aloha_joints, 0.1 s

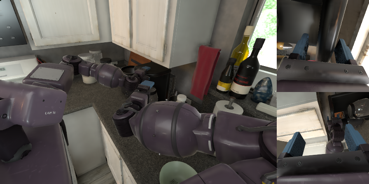R joints 106 37 -86 135 8 -83 19, 456 104 403, 83 56 -3, -3 -2 -100, 94. L joints 69 81 -74 115 -4 -74 14, 665 410 338, 91 42 0, 0 0 100, 62. Torso joints 302. Camera 174 -280 700, 45 73 -51, 85 -53 1
[1.202, 1.417, -1.299, 1.999, -0.063, -1.286, 0.241, 0.66, 1.855, 0.648, -1.509, 2.348, 0.135, -1.441, 0.334, 1.00, 0.302]

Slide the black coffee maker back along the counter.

[1.202, 1.417, -1.299, 1.998, -0.063, -1.286, 0.241, 0.24, 1.855, 0.648, -1.509, 2.348, 0.135, -1.441, 0.334, 1.00, 0.302]
